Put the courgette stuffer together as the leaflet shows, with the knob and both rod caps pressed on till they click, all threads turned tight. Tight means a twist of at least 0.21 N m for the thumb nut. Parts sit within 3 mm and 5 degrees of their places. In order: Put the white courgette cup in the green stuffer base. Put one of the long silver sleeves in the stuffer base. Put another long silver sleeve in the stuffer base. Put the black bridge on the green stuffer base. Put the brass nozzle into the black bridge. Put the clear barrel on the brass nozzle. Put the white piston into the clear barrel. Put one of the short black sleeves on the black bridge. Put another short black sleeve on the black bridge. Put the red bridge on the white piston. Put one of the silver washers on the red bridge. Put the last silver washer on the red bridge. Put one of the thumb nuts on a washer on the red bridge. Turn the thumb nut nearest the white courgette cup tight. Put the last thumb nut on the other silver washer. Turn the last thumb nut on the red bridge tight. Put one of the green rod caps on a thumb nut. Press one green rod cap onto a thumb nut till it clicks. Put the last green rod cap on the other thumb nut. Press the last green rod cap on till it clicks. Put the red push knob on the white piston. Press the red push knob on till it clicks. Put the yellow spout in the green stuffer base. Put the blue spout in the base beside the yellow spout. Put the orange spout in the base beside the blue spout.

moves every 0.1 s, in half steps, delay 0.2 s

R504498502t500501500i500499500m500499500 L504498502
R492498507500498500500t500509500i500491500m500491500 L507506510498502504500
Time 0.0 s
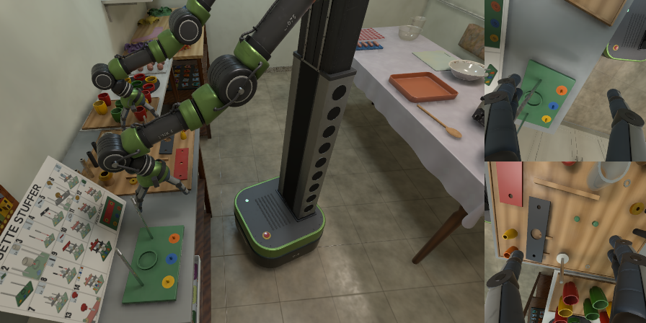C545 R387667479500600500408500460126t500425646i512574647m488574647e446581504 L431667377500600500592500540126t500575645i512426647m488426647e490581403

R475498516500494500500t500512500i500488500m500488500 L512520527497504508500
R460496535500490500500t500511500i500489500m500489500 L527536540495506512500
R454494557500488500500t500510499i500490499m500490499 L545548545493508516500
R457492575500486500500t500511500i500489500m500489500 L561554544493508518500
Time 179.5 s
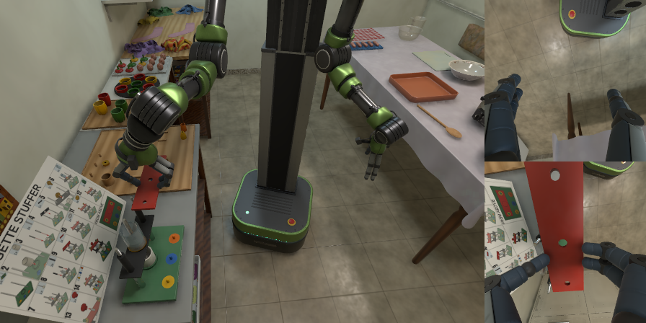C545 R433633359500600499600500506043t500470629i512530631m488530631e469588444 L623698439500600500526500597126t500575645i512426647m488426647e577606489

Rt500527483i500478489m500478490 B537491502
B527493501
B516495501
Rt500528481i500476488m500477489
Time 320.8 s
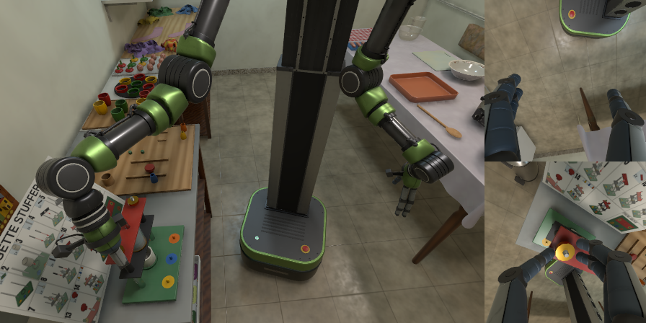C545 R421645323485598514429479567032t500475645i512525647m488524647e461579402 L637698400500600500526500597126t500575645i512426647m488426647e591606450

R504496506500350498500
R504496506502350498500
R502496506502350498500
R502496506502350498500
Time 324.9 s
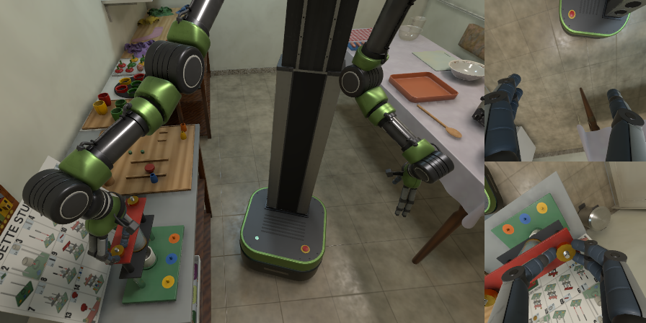C545 R421646324490598483456480413020t500480645i512517646m488517647e458567392 L637698400500600500526500597126t500575645i512426647m488426647e591606450

R504496496498650498500
R502496496498652498500
R502496496498652498500
R500498496496652500500
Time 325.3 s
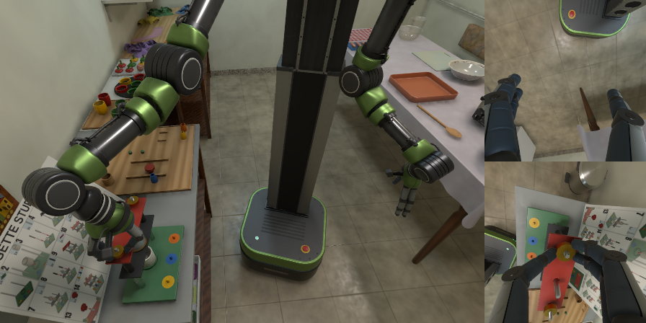C545 R421646323480598496405480474020t500480645i512517646m488517647e458570395 L637698400500600500526500597126t500575645i512426647m488426647e591606450

R500498496496652500500
R498496498496652500500
R498496498498650500500
R496498500498650500500
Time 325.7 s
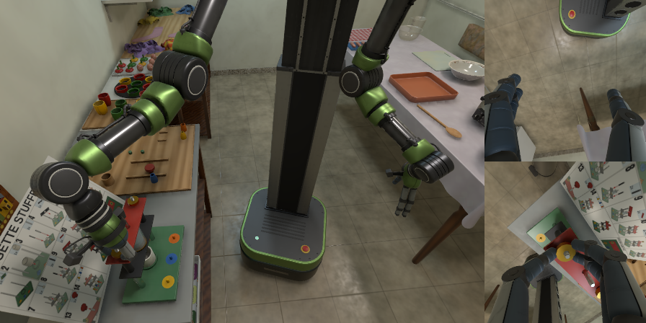C545 R421646323483598512418480554020t500480645i512517646m488518647e460577400 L637698400500600500526500597126t500575645i512426647m488426647e591606450

R496498500498650502500
R496496502498642502500
R498496500498604502500
hold
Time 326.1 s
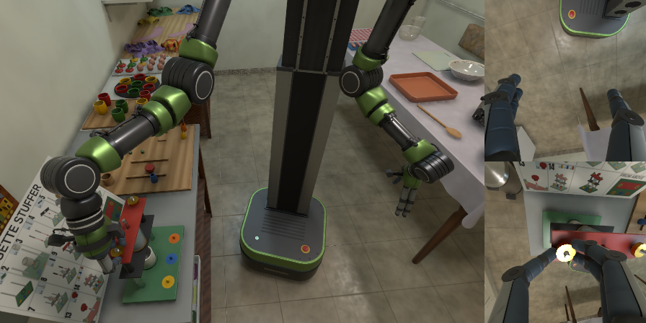C545 R421646323498598520487480597020t500480645i512517646m488517647e463582404 L637698400500600500526500597126t500575645i512426647m488426647e591606450

hold
hold
hold
hold
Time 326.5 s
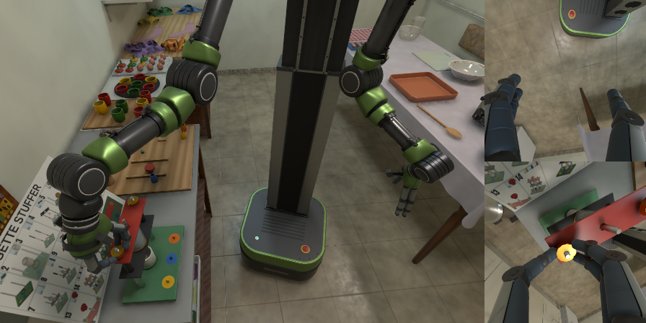C545 R421646323506598518530481593020t500481645i512518646m488518647e464583405 L637698400500600500526500597126t500575645i512426647m488426647e591606450

Rt500505498i500497499m500496498
R502496502500496500500t500499500i500499500m500499500
R502496502500488500500t500498500i500501500m500501500
R502496502500470500500t500497500i500503500m500502500
R504498502500432500500t500496500i500504500m500504500
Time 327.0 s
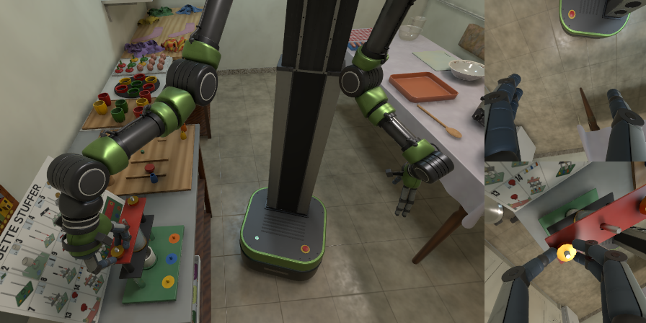C545 R421645323506598518530481593022t500480645i512519646m488519647e464583405 L637698400500600500526500597126t500575645i512426647m488426647e591606450

R506498502500394500500
R506498502500368500500t500499500
R506496502498354498500m500503499
R506496502498350498500t500499500i500501500m500502499
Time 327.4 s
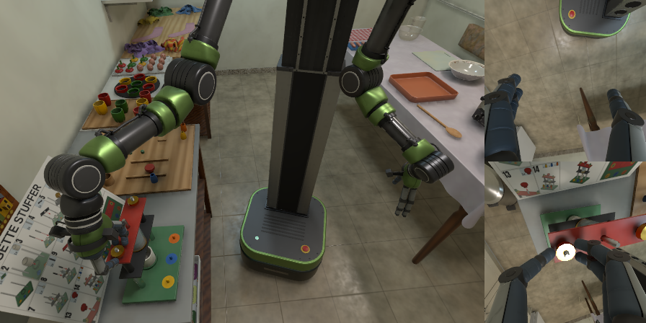C545 R421645323498598520491480598029t500476645i512522647m488523647e463582405 L637698400500600500526500597126t500575645i512426647m488426647e591606450

R506496502498348498500
R506498504498348498500
R504496504498348498500
R504496506500348498500m500499500
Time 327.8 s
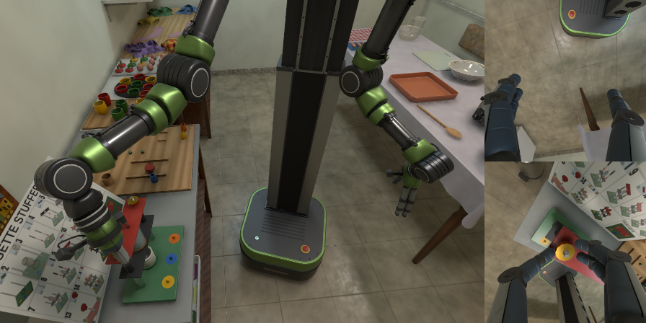C545 R421645323484598512422480559032t500475645i512523647m488524646e460578402 L637698400500600500526500597126t500575645i512426647m488426647e591606450

R504496506500348498500
R504496506500348498500
R501496508502348498500
R501498508502348498500
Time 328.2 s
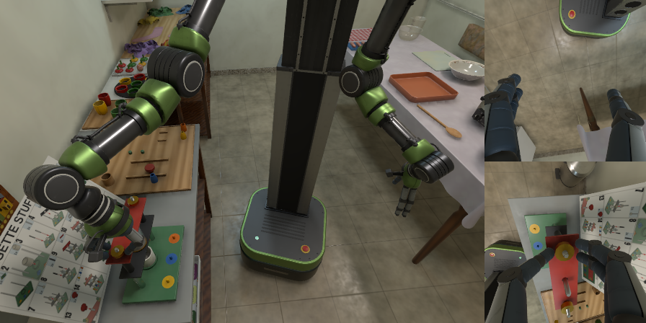C545 R421645323480598496404480480032t500475645i512523647m488524646e458572397 L637698400500600500526500597126t500575645i512426647m488426647e591606450

R502496506502348500500
R500496506502348500500
R500496506502348500500
R500498506502348500500
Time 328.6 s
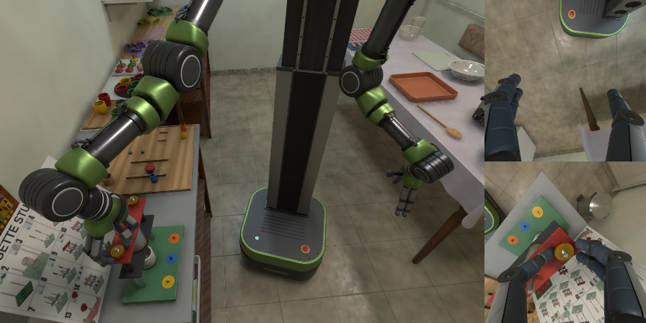C545 R421645323492598481462480410032t500475645i512523647m488524646e458567392 L637698400500600500526500597126t500575645i512426647m488426647e591606450

R500498504502346500500
R498498504502346500500
R498498502502348502500
R498498502502348502500
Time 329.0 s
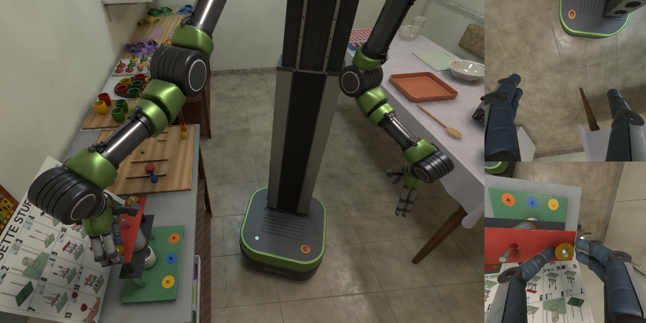C545 R421645323507598481533480408032t500475645i512523647m488524646e461570394 L637698400500600500526500597126t500575645i512426647m488426647e591606450

R498498500502348502500
R498500500500348502500
R500500500500356502500
R498500502500396504500
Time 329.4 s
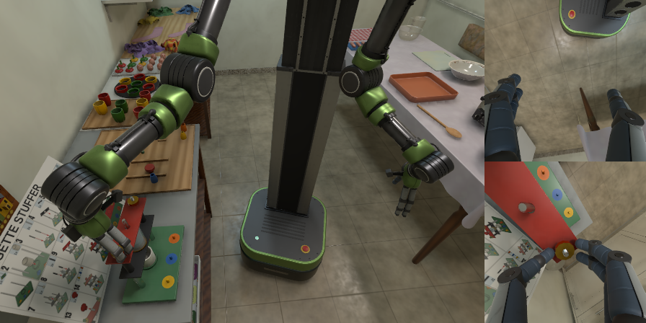C545 R420645323519598493591480465032t500475645i512523647m488524646e464576398 L637698400500600500526500597126t500575645i512426647m488426647e591606450

R498498502500440504500
hold
hold
hold
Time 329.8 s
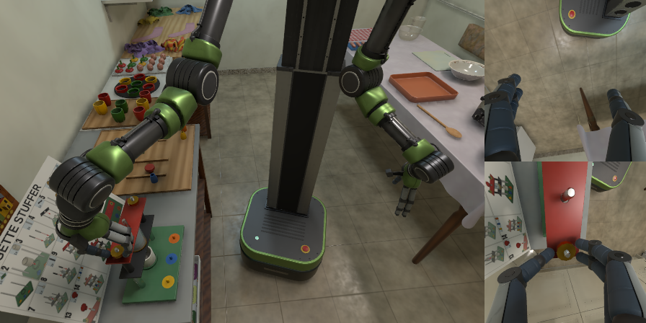C545 R420645323518598504596481518032t500475645i512523647m488524646e465581402 L637698400500600500526500597126t500575645i512426647m488426647e591606450

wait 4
R504498504
hold
hold
hold
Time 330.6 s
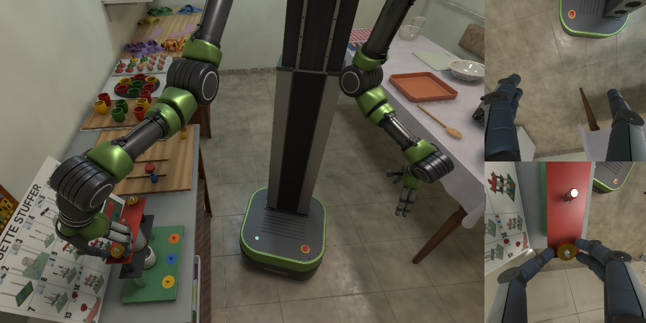C545 R420645323518598504596481520032t500475645i512523647m488524646e466581402 L637698400500600500526500597126t500575645i512426647m488426647e591606450

R502498502500502498500t500503500i500496500m500496500
Rt500504500i500495500
R502498502500506500500i500495500m500496500
R502498502500508500500t500504500i500495500m500496500
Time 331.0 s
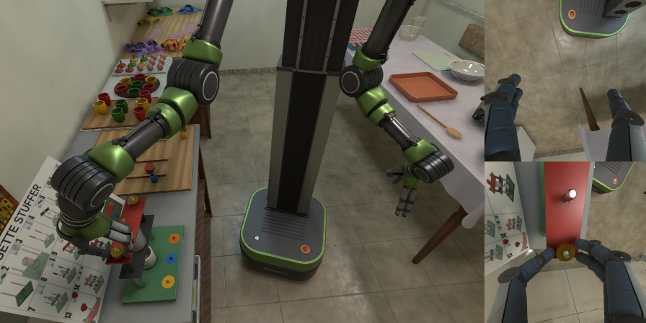C545 R420645323519598504596481520029t500476645i512522647m488522646e466581402 L637698400500600500526500597126t500575645i512426647m488426647e591606450

R502498502500516500500t500499500i500495500m500496500
R502498504500528500500i500500499m500496500
R502498506500564500500t500501500i500499500m500499500
R502498506500604500500t500506499i500496499m500498499
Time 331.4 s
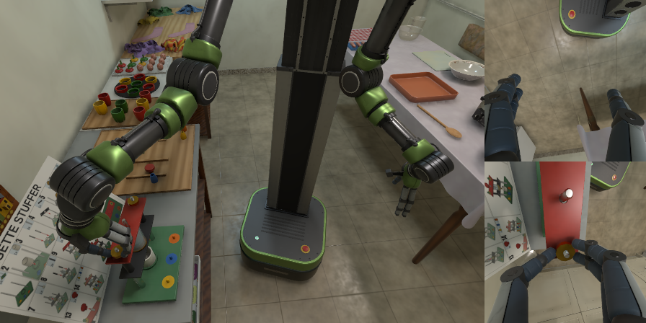C545 R420645323519598503597481514024t500477645i512518647m488518647e466581402 L637698400500600500526500597126t500575645i512426647m488426647e591606450

R502498506500632500500t500511497i500493498m500495498
R502498506500646500500t500512496i500491497m500492497
R504498506500650502500i500493497
R504496506502652502500i500493498m500491497
